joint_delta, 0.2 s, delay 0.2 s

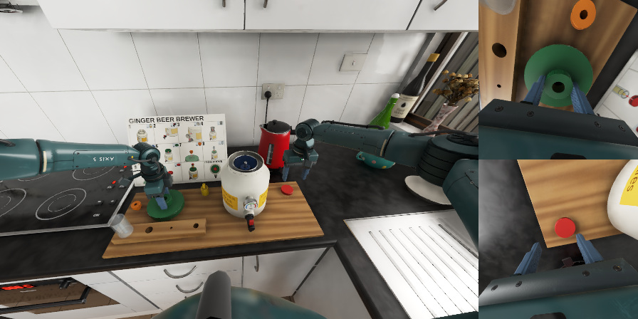R joints 89 42 -101 74 92 -78 32, 555 -281 89, 1 0 -100, 1 100 0, 69. L joints 99 33 -126 80 -76 62 136, 527 225 49, -1 1 -100, 100 8 -1, 49. Torso joints 493. Base. Camera 115 -10 534, 79 -9 -61, -11 -99 0

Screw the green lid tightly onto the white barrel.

L556516518525521554500485 B500500500
